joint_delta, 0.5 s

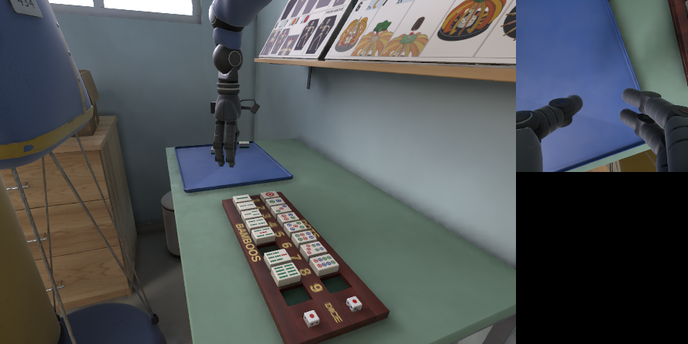R joints 100 12 -110 124 -70 -1 -48, 523 66 874, 0 -1 -100, -38 -93 1, 51, tips 0 -37 177, 15 36 178, -15 36 178. Torso joints 689. Camera 406 -655 1141, 25 88 -40, 96 -26 3

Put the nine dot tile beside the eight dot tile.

R499371518403511529490501t500500500i500501500m500500500
